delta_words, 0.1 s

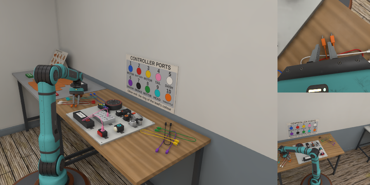R -507 693 1665, 3 87 -49, -100 0 -5, 27. Base. Camera 725, 1 33 94, 100 -3 0

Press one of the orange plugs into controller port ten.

R down 15 near 8 tipaway 0 B500500500
